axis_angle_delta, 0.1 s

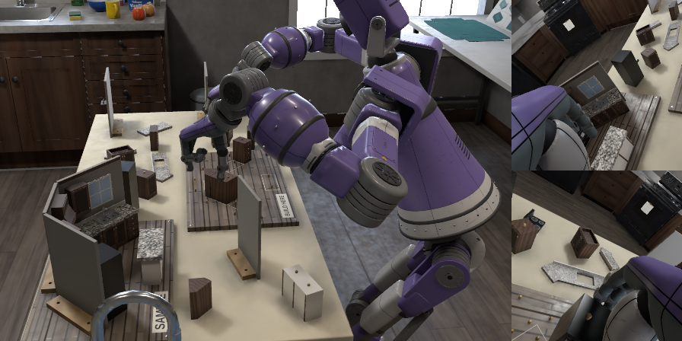R 554 -107 166, -1 -1 -100, 99 16 -1, 45, tips 14 16 124, 24 75 125, 6 75 125, -10 43 56. L 348 425 286, 0 0 -100, -98 18 0, 40, tips 15 -9 124, 15 -84 126, 6 -44 74, -10 -40 66. Base. Camera -148 1413 831, 33 -83 -44, -93 -37 1

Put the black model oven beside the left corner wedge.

right position: -1.3 6.0 -0.1; rotation: 0.00 0.00 1.00 14.0; gripper: 3.0; thumb: 0.1 2.3 -0.5; index: -0.1 -1.1 -0.2; middle: -0.1 -1.2 -0.3; ring: 0.0 0.0 0.0
left position: 0.0 0.0 0.1; rotation: -0.49 -0.87 -0.01 0.1; gripper: 4.0; thumb: 0.0 0.0 0.0; middle: 0.0 0.0 0.0; ring: 0.0 0.0 0.0
base: 0.0 0.0 0.0
